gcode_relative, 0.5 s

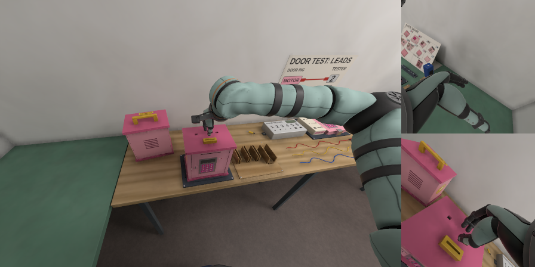R 526 -114 217, 0 0 -100, 100 2 0, 13, tips 12 27 105, 20 52 105, 5 52 105. L 363 441 410, 73 47 -50, 66 -67 33, 81, tips 13 10 103, 18 -89 104, 3 -89 105. Base. Head -10 32. Camera 172 -14 528, 73 -15 -67, -17 -98 3

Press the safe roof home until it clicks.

T1 G91 G1 X-0.1 Y-0.3 Z-12.0 A0.0 B0.0 C0.0 S12.8
T2 G91 G1 X0.0 Y-0.3 Z0.1
